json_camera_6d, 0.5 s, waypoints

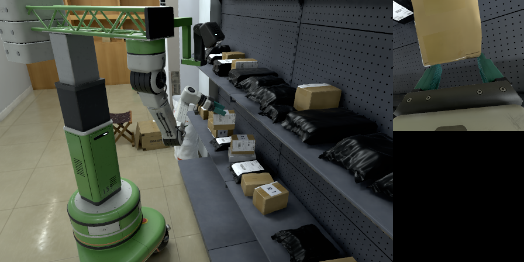R 155 -121 1595, 89 40 20, -1 -44 90, 76. Camera 867, 0 -90 -43
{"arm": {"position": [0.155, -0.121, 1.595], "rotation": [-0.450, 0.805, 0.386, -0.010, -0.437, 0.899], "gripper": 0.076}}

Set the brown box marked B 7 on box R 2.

{"arm": {"position": [0.257, -0.087, 1.559], "rotation": [-0.451, 0.797, 0.401, 0.024, -0.439, 0.898], "gripper": 0.071}}
